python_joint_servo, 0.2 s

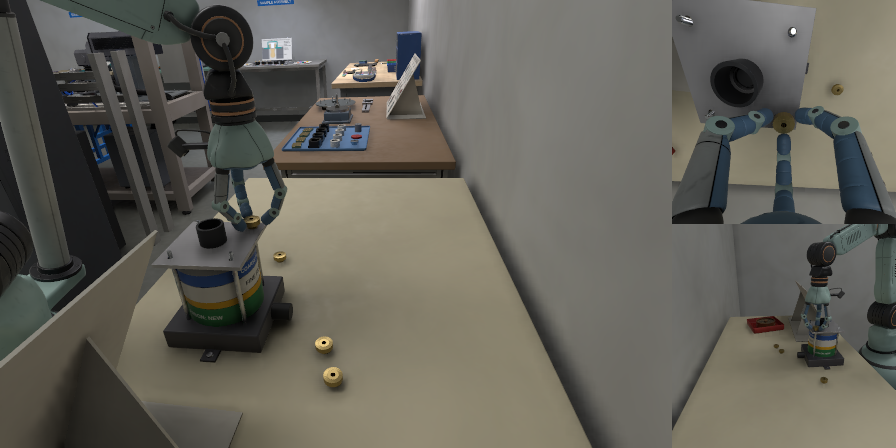R joints -16 -6 111 -3 65 -42, 342 96 170, -1 0 -100, 51 86 0, 30, tips 0 -23 146, 20 11 147, -20 11 146. Torso joints 168. Base. Camera 500 -430 431, -4 88 -47, 100 2 -5
arm.servo_j([-0.285, -0.111, 1.939, -0.056, 1.137, -0.730])
arm.gripper.move(0.030)
arm.move_thumb(0.000, -0.023, 0.146)
arm.move_index(0.020, 0.011, 0.147)
arm.move_middle(-0.020, 0.011, 0.146)
torso.move(0.168)
base.move(0.000, 0.000, 0.000)

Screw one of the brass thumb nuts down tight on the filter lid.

arm.servo_j([-0.288, -0.112, 1.940, -0.061, 1.136, -1.183])
arm.gripper.move(0.028)
arm.move_thumb(0.000, -0.021, 0.147)
arm.move_index(0.018, 0.010, 0.147)
arm.move_middle(-0.018, 0.010, 0.146)
